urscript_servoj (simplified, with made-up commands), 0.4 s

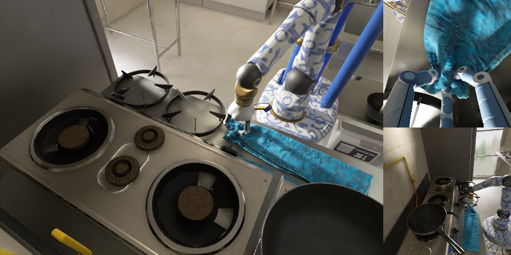R joints 21 1 -5 125 1 53 -27, 356 -140 16, 1 1 -100, 100 0 1, 9, tips 0 -15 144, 10 5 143, -11 5 143. Torso joints 345. Base. Camera 925 -20 717, -55 -31 -78, -49 87 0
servoj([0.3685, 0.0222, -0.0894, 2.1853, 0.0244, 0.9296, -0.4718])
rq_move(238)
set_thumb([0.000, -0.015, 0.144])
set_index([0.010, 0.005, 0.143])
set_middle([-0.011, 0.005, 0.143])
set_torso([0.345])
set_base([0.000, 0.000, 0.0000])

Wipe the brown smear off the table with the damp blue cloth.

servoj([0.2836, -0.0718, -0.0019, 2.2994, 0.0137, 0.9080, -0.2923])
rq_move(241)
set_thumb([0.000, 0.005, 0.133])
set_index([-0.015, -0.008, 0.125])
set_middle([0.012, -0.007, 0.127])
set_base([0.000, 0.000, -0.0001])
